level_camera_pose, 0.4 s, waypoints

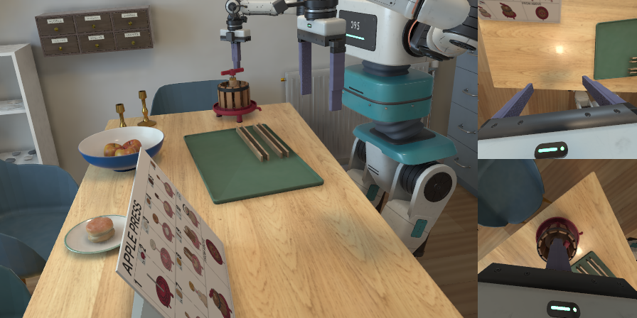R -35 432 1986, -1 100 1, 80 1 -60, 0. L 158 284 971, 0 100 0, -30 0 95, 128. Base. Camera 640, -3 40 92, 100 6 0
R491608747499600501580501440000 L540571493500600500470500595128 B500500500

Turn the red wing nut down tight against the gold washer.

R491609730499600500597501477000
